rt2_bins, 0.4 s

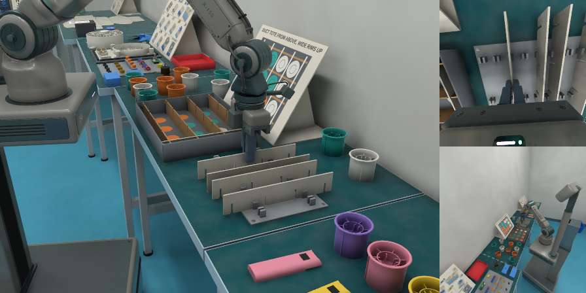R 575 -253 801, 0 0 -100, 27 -96 0, 5. Base. Camera 423 -1113 1236, 9 90 -43, 99 -10 -1

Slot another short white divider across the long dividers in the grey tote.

0 128 128 133 128 128 128 255 128 128 128
